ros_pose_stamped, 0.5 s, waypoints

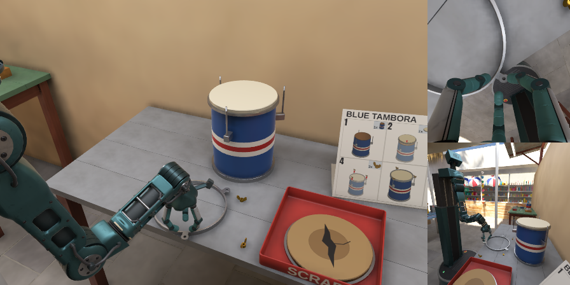R 451 -83 55, -2 0 -100, -91 -41 2, 36, tips 0 -26 153, 23 13 152, -23 13 153. Base. Camera -146 -525 831, 73 40 -55, 46 -89 -4
pose: {position: {x: 0.4505, y: -0.0832, z: 0.0554}, orientation: {x: 0.839, y: -0.544, z: -0.008, w: 0.007}}
gripper: {position: 0.0359}
thumb: {thumb_x: 0.0000, thumb_y: -0.0261, thumb_z: 0.1526}
index: {index_x: 0.0229, index_y: 0.0132, index_z: 0.1523}
middle: {middle_x: -0.0226, middle_y: 0.0131, middle_z: 0.1525}
base: {forward: 0.0000, left: 0.0000, turn_left: 0.000}

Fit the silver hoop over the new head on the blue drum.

pose: {position: {x: 0.4529, y: -0.0853, z: 0.0140}, orientation: {x: 0.837, y: -0.547, z: -0.006, w: 0.009}}
thumb: {thumb_x: 0.0000, thumb_y: -0.0253, thumb_z: 0.1526}
index: {index_x: 0.0228, index_y: 0.0136, index_z: 0.1523}
middle: {middle_x: -0.0223, middle_y: 0.0124, middle_z: 0.1524}
base: {forward: 0.0001, left: 0.0000, turn_left: 0.000}
